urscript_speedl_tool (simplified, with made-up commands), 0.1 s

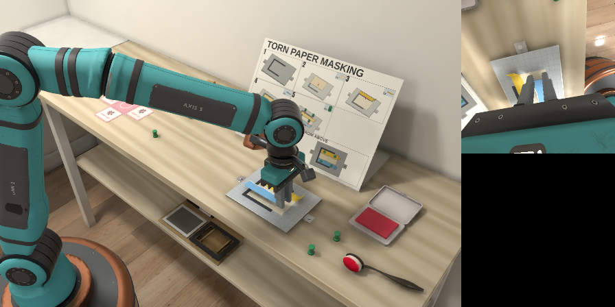R 101 763 765, 5 100 -3, -68 1 -73, 17. Camera 808, -2 63 78, 100 4 0

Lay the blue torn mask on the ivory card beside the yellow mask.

speedl(in_tool([0.015, 0.005, 0.003, 0.00, 0.00, 0.00]), a=5)
rq_move(216)
